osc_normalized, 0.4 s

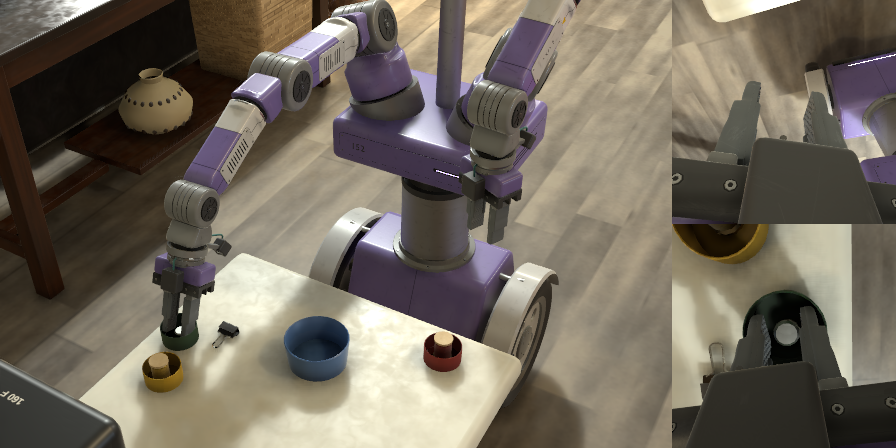R 721 -147 28, 38 3 -93, 8 -100 1, 27. L 419 280 202, 0 0 -100, -43 -90 0, 38. Camera 1503 681 1059, -68 -43 -60, -52 85 -2

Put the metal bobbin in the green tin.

[-0.023, -0.005, 0.157, 0.000, 0.000, 0.000, 0.25, 0.000, 0.000, 0.000, 0.000, 0.000, 0.000, 0.19]
